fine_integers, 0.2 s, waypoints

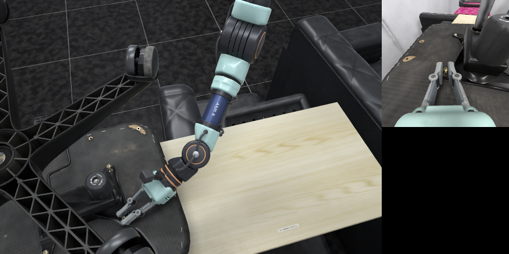R 372 521 102, 76 56 -34, 59 -80 1, 11. Base. Camera 213 749 852, 0 -55 -84, -100 1 0
37190,52110,10245,-21992,-7315,-15461,1123,0,0,0

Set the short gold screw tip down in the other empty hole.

37191,52110,10045,-21990,-7307,-15465,17,34,-1,-3
